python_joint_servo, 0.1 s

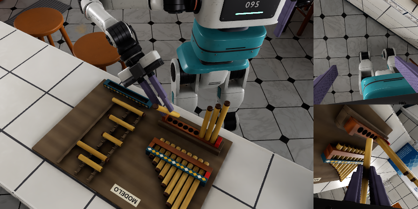R joints 114 111 -106 130 -78 48 30, 427 -337 1053, 67 45 -59, -2 81 59, 14. L joints 138 32 -91 110 -43 98 -98, 289 98 1200, 0 0 -100, 0 -100 0, 128. Torso joints 371. Base. Camera 894 -470 1668, -62 14 -77, 17 98 4
right.servo_j([1.992, 1.930, -1.858, 2.272, -1.362, 0.832, 0.517])
right.gripper.move(0.014)
left.servo_j([2.417, 0.555, -1.586, 1.919, -0.742, 1.714, -1.718])
left.gripper.move(0.128)
torso.move(0.371)
base.move(0.000, 0.000, 0.000)

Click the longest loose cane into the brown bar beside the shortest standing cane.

right.servo_j([2.044, 1.867, -2.002, 2.257, -1.273, 0.707, -0.011])
right.gripper.move(0.000)
left.servo_j([2.414, 0.556, -1.588, 1.923, -0.745, 1.709, -1.717])
torso.move(0.373)
